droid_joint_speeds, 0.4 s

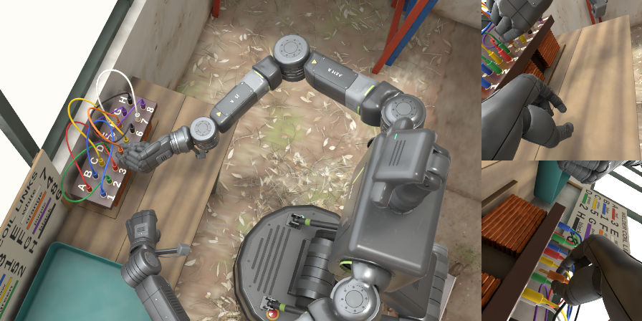R joints 76 25 -90 88 -8 -29 5, 657 16 167, 97 -4 -25, 4 100 0, 1, tips 15 35 124, 16 58 125, 7 45 63, -10 43 56, -22 42 51. L joints 72 49 -82 88 107 -43 -30, 517 147 62, -10 -23 -97, -55 82 -14, 8, tips 15 -30 124, 15 -64 126, 6 -44 74, -10 -41 66, -21 -39 60. Torso joints 257. Base. Camera 341 439 1509, 1 -35 -94, -94 -32 10

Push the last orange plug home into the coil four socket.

[0.00, -0.01, -0.01, -0.05, 0.08, 0.05, 0.02, 1.00, 0.000, 0.000, 0.000, 0.000, 0.000, 0.000, 0.000, 0.000, 0.000, 0.000, 0.000, 0.000, 0.000, 0.000, 0.000, 0.00, 0.00, 0.00, 0.00, 0.00, 0.00, 0.00, 0.91, 0.000, 0.000, 0.000, 0.000, 0.000, 0.000, 0.000, 0.000, 0.000, 0.000, 0.000, 0.000, 0.000, 0.000, 0.000, 0.000, 0.000, 0.000, 0.000]
